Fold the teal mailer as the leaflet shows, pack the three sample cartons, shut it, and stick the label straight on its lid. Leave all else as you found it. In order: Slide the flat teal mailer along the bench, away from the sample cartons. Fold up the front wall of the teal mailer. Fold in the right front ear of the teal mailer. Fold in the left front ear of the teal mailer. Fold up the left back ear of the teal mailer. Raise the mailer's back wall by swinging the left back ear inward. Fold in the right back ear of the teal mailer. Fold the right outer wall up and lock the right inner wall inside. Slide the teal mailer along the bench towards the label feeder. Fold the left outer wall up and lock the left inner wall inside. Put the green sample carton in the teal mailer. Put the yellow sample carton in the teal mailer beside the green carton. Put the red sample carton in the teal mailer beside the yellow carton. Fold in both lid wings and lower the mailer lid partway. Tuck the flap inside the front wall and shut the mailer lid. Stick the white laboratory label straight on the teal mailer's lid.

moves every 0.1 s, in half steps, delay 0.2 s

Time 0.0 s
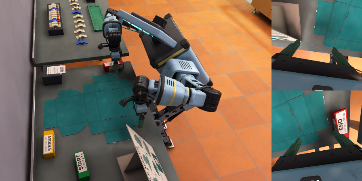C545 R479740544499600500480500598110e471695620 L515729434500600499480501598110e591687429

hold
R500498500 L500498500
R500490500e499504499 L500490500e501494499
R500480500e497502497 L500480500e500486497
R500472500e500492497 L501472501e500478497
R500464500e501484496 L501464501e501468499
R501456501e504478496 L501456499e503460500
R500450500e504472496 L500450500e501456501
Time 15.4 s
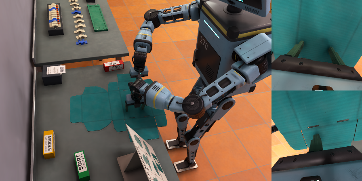C545 R519765532499600500402499479000e538685602 L513767477497599514598500521085e577700428

R593504467495502532500
R590512458494502537500e505540462 L504524499500500500500
R589512454494502537500e510550446
R582514458492502538500e517560437
R566520462494502537500
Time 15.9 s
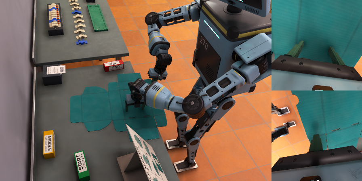C545 R543763525473596495406473480000e540689601 L513767477497599514598500521085e577700428

R528548471497502523500
R489568480497502508500
R478550491
R480516497
R487482498
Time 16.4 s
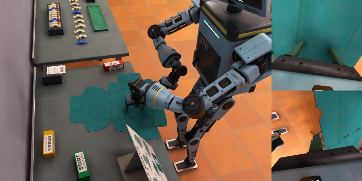C545 R552774517453588491414452484000e546703588 L513767477497599514598500521085e577700428

R493462498
R490452498e482474501
R483450497501500499500e480468502
R473448495502500493500e480464505
R465450492502500484500
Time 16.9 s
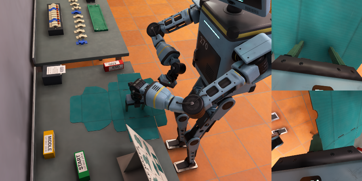C545 R550766517454589491413453484000e543699589 L513767478497599514598500521085e577700428

R458458491505500473500
R451466489506500463500
R448476489508500456500
R445486489508500453500
R448496489505500462500
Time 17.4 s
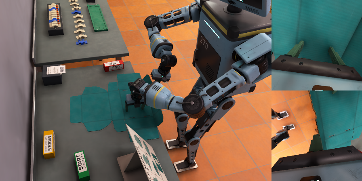C545 R540755515480598497404479482000e537688591 L512767477497599514598500521085e577700429

R454504489501500475500
R455510491500500489500
R456516492500500497500
R459524492
R463528494
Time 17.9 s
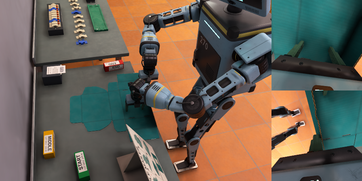C545 R530755513500600500402500481000e536686589 L512767477497599514598500521085e577700429

R477520502
R488516511498500504510
R518516527498502516507e503502535
R550518546497502528510e509506555 L506524497
R568522557495502532500
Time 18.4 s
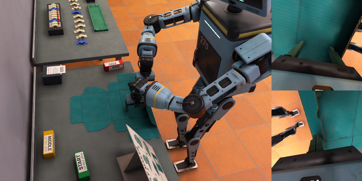C545 R527757512498600499402498480007e536687587 L512766477497599514598500522085e577700429

R565512557495502532518
R545514565497500520500
R525520578498500507530
R509526591
R501526591
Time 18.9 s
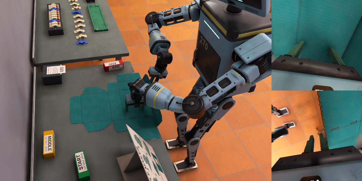C545 R541762531474596495405474482034e542690608 L512767477497599514598500522085e577700428

R499518557
R498508518
hold
hold
hold
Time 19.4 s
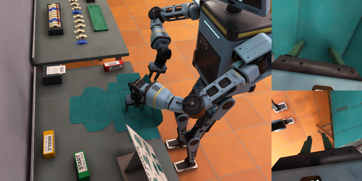C545 R542766544475597495405474482035e547688619 L512767477497599514598500522085e577700428

hold
hold
R497502500
hold
R499502499
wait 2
R472492499500498500520e492482497
R448482495500498500540
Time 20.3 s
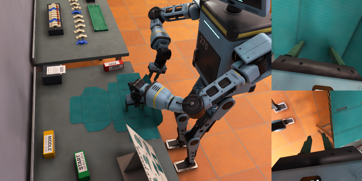C545 R541766543475597495405474482035e547688619 L512767477497599514598500522085e577700428

R441480482
R453488468500500500524
R461488451
R470490437
R485494429
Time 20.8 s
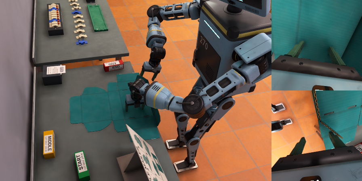C545 R531762540474597495405474481083e543684615 L512767477497599514598500522085e577700428

R496496429500500500484
R504500438
R508502445500500500468e488506447
R514504456
R516504468500500500469
